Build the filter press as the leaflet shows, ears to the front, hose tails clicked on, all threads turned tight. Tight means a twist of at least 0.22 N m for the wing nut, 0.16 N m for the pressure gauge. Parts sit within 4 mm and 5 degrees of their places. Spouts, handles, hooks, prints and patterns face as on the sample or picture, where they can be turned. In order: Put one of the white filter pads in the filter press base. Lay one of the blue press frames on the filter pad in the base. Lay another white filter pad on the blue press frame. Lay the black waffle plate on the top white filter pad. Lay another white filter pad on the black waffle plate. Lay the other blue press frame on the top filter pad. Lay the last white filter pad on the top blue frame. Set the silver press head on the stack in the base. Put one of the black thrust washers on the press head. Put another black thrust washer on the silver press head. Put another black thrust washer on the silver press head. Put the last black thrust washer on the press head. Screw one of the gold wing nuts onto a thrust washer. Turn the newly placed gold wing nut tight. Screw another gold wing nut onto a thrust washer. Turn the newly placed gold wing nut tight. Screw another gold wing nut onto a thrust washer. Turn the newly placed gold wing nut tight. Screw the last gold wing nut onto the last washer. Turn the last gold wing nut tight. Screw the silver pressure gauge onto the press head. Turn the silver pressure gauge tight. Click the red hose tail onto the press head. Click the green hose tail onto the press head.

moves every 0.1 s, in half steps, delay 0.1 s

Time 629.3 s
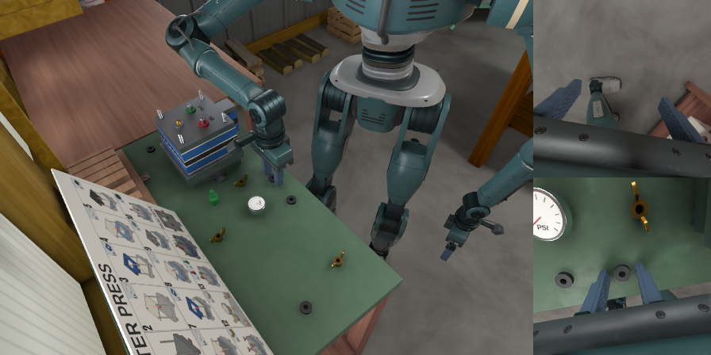C548 R494666394500600500442500581037e447599452 L632759395500600500440500420110e648631393

hold
hold
hold
hold
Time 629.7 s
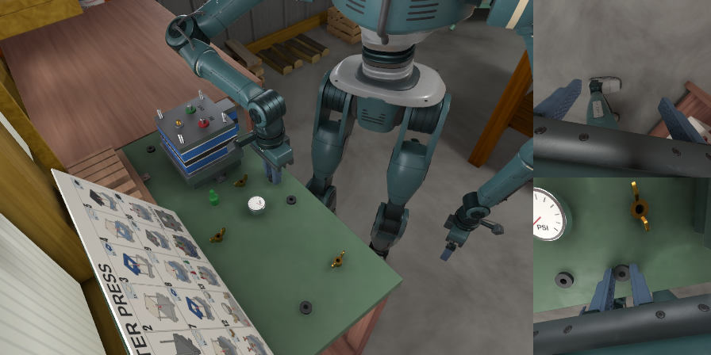C548 R494666394500600500442500581022e447599452 L632759395500600500440500420110e648631393

hold
R500498500
R500492500
R498484500
R496470501
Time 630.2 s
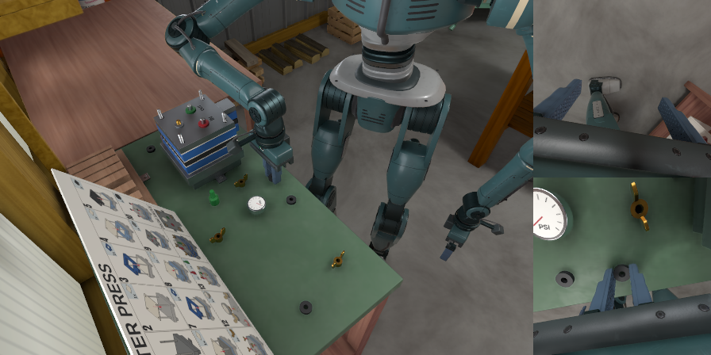C548 R494664394500600500442500581021e447599452 L632759395500600500440500420110e648631393

R490456499e488474500
R474438500
R458424500
R449414499
